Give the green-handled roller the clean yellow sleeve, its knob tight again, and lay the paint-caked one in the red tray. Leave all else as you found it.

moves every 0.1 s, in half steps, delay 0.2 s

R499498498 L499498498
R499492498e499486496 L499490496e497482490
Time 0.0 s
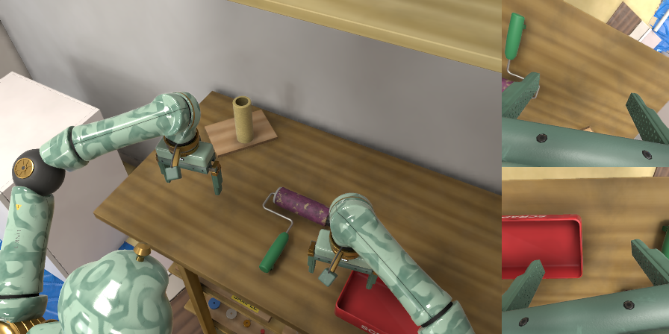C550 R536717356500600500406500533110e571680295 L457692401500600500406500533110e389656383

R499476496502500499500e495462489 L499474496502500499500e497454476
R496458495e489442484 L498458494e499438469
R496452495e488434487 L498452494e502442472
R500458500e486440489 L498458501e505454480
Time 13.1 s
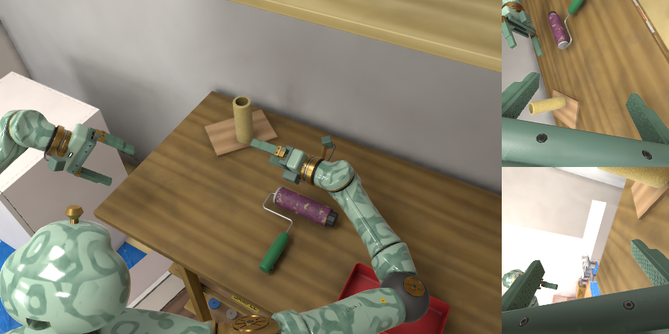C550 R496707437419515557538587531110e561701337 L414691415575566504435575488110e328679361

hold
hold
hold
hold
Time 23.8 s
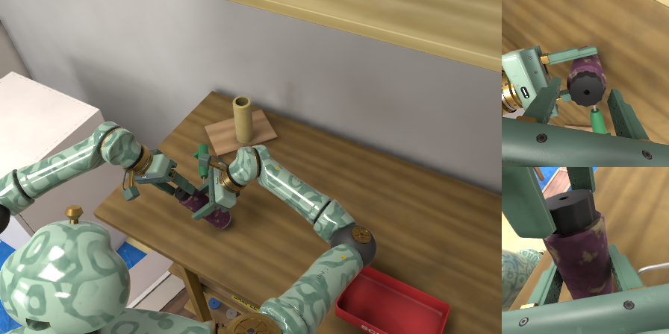C550 R451729412428569494491499600053e541700364 L447711410552585504419548534060e356676372

hold
L500498500
L500500500498498501460
L500500500489482499460
L498500501476460497460
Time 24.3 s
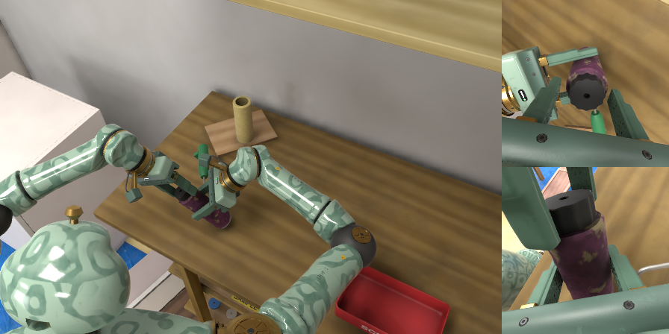C550 R451729412428569494491499600053e541700364 L448712410553585504419548534060e357676372

L498498499459434495490
L499498498448414494490
L499498498444408495490
L500498500442408494500
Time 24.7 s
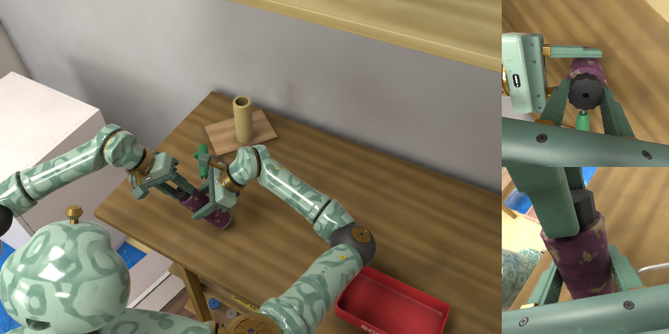C550 R451729412428569494491499600053e541700364 L448712411553585504415553501038e356677372

L500498500442406494500
L499498498442406494500
L501496498442406494500
L502496499442408494500
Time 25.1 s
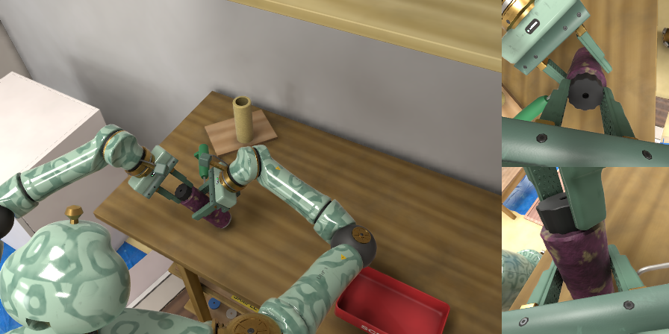C550 R452729412428569494491499600053e541700364 L447712411553585505444539427038e357679373

L502496499442408494500e504516501
L499498498442406494500
L499498498442406494500
L500496500442408494500
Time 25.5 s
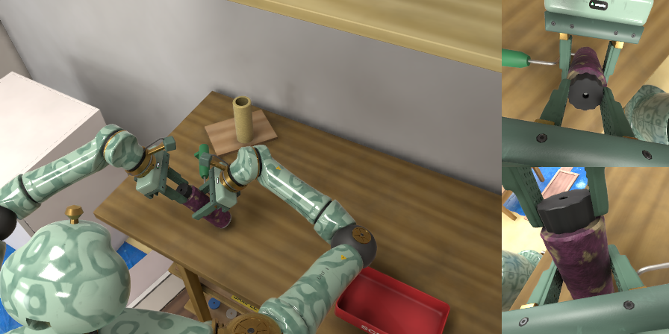C550 R452729412427569494491500600053e541700364 L448712411552585505510499400038e357681373

L500496500442408494500
L500496500442406494500
L500498500442406494500
L500498500442406494500
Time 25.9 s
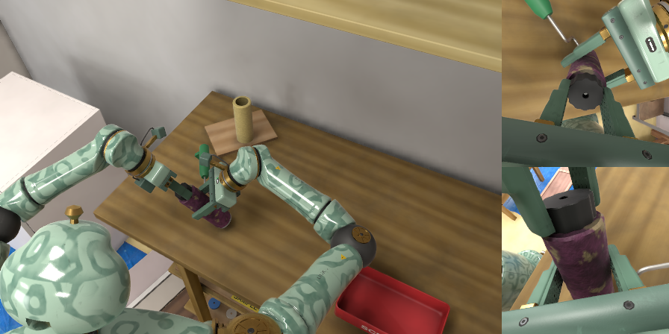C550 R452729412428569494492500600053e541700364 L448712410552585505569461439038e358683373

L500498500442406494500
L500498500442406494500e506522500
L500498500444408493500
L498498501444408493500
